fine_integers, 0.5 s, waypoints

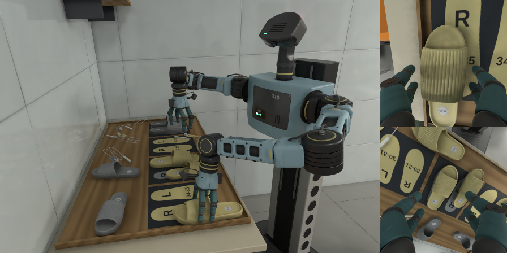R 398 -245 200, 0 0 -100, -15 99 0, 78, tips 19 -48 131, 19 47 131, -19 47 131, -19 -47 131. L 505 117 43, 20 5 -98, -35 -93 -12, 104, tips 19 60 131, 19 -60 131, -19 -60 131, -19 59 131. Base. Camera 852 701 599, -44 -82 -37, -88 48 -3
39785,-24530,20018,-2311,31279,31,7844,1868,-4758,13084,1857,4706,13134,-1857,4704,13100,-1857,-4664,13115,50464,11686,4281,-29872,5602,-2850,10392,1857,6007,13118,1857,-6005,13112,-1857,-6005,13112,-1857,5943,13088,0,0,0

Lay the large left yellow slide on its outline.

39764,-24536,19962,-2310,31281,28,7821,1867,-4813,13075,1857,4652,13129,-1857,4720,13096,-1857,-4748,13105,50464,11686,3881,-29846,5489,-2891,8505,1857,4807,13118,1857,-4805,13112,-1857,-4805,13112,-1857,4643,13088,-11,-37,-2
